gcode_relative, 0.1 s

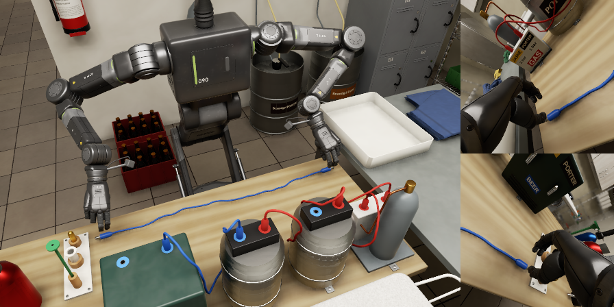R 324 -479 76, 7 -25 -97, 100 -3 8, 30, tips 15 24 124, 24 69 125, 7 69 125, -10 40 66, -22 39 59. L 331 349 68, 14 23 -96, -99 -1 -14, 30, tips 15 -24 125, 24 -69 125, 6 -69 125, -10 -40 66, -21 -39 60. Base. Camera 1150 -304 1002, -71 23 -67, 34 94 -3

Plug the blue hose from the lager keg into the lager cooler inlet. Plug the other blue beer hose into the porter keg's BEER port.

T1 G91 G1 X0.2 Y-1.1 Z-15.3 A0.0 B0.0 C0.5 S30.2
T2 G91 G1 X-3.9 Y-1.2 Z-12.3 A0.5 B-0.1 C0.0 S29.8
